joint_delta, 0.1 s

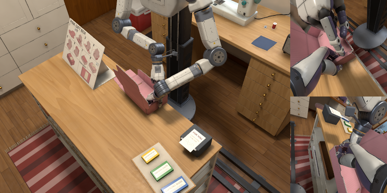R joints 23 1 -85 92 -4 -64 50, 305 198 918, 1 4 -100, 74 67 4, 0, tips 33 78 94, 29 116 119, 5 40 64, -10 38 59, -22 38 55. L joints 9 36 -30 88 60 -74 -81, 396 253 859, 3 22 -97, 13 97 23, 5, tips 16 -40 123, 21 -59 124, 5 -60 125, -12 -61 121, -28 -59 109. Torso joints 922. Base. Camera 1082 917 2092, -43 -48 -77, -69 72 -7

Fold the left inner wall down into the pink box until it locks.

R518479497458566457482500t500500500i496464507m500499499r500500501l500500500 L504499500494500499499495t502482492i499507498m500505498r500501500l500500500 T498 B500500500
